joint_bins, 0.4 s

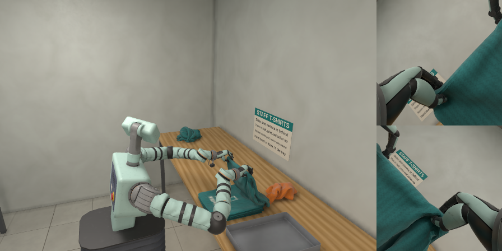R joints 70 51 -45 103 27 -63 82, 683 -125 251, 69 14 -71, 70 13 71, 1, tips 16 35 103, 13 49 105, 4 47 104. L joints 77 42 -52 99 25 -79 94, 686 76 251, 70 -5 -71, -71 5 -70, 3, tips 9 -29 104, 19 -43 105, 3 -47 107. Torso joints 194. Base. Camera -81 -1190 960, 34 89 -31, 93 -36 -1

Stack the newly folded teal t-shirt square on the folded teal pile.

106 130 130 157 116 111 142 0 128 128 128 128 128 128 128 128 128 107 129 129 157 120 108 139 0 128 128 128 128 128 128 128 128 128 128 128 128 128
